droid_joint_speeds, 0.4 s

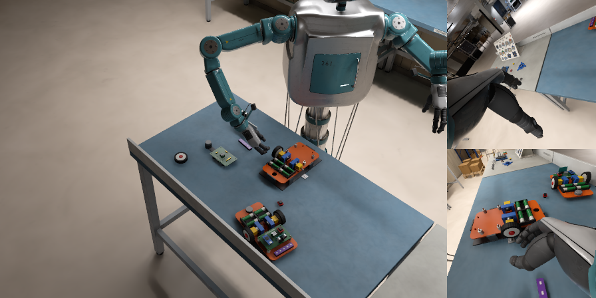R joints 56 81 -105 104 -40 21 157, 286 -306 59, -35 61 -71, 93 18 -31, 30, tips 15 24 124, 23 69 125, 6 70 125. L joints 47 45 -21 122 46 -105 38, 467 279 327, 0 0 -100, -100 0 0, 96, tips 15 12 123, 21 -106 124, 4 -106 125. Torso joints 430. Base. Camera 1694 -547 1389, -72 3 -69, 4 100 0

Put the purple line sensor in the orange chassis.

[0.17, -0.08, 0.00, -0.06, -0.48, 0.36, -0.10, 0.68, 0.000, 0.000, 0.000, 0.000, 0.000, 0.000, 0.000, 0.000, 0.000, 0.00, 0.00, 0.00, 0.00, 0.00, 0.00, 0.00, 0.00, 0.000, 0.000, 0.000, 0.000, 0.000, 0.000, 0.000, 0.000, 0.000, 0.000, 0.000, 0.000, 0.000]
